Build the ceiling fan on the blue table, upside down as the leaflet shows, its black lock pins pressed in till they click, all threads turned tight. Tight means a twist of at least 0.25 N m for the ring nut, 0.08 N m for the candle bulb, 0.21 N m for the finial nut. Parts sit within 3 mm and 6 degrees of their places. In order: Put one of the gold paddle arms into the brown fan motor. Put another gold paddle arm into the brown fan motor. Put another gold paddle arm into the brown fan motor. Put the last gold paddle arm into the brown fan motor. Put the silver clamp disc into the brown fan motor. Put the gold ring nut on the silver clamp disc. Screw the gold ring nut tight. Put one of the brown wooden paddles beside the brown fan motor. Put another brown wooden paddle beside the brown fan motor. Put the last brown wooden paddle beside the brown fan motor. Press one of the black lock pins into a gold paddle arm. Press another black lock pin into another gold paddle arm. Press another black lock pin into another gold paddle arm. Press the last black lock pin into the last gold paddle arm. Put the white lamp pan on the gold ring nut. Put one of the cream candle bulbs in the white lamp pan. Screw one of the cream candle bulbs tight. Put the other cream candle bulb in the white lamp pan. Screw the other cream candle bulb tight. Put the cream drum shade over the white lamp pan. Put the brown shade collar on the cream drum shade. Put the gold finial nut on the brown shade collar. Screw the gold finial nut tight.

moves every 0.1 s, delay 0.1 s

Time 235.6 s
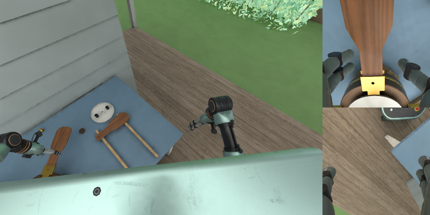C560 R561669316500600500401500490126t500425646i512574647m488574647e575630241 L351682287500600499599500483070t500544645i512457647m488457646e374590219

L542495544503521498500
L545504545505518497500
L546510542505515497500
L547516539504513497500
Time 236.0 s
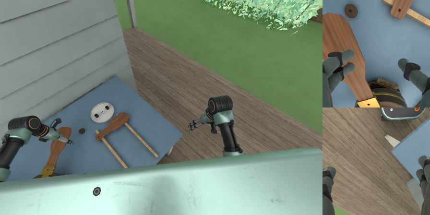C560 R561669316500600500401500490126t500425646i512574647m488574647e575630240 L369683306504600504590498457070t500544645i512457647m488457646e385607228

L545521536502512498500
L546526534500511500500
L544528532499510502500
L544529530498512504500
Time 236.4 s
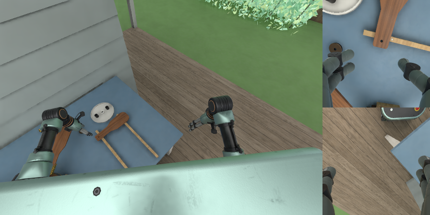C561 R561669316500600500401500490126t500425646i512574647m488574647e574630240 L388694321506600504581497442070t500544645i512457647m488457646e405621243

L539526526497512505500
L531519519498510505500
L520511511499507504500
L509504503
